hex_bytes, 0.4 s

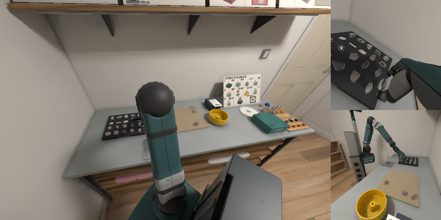R -176 616 583, -16 99 -2, -14 0 99, 23, tips 15 20 124, 15 73 125, 7 43 69. Base. Head -51 39. Camera 1443, 0 63 78, 100 0 0

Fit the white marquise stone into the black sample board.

8A17C08FC80B81079DE8D800800800800800800800800800800800800800800
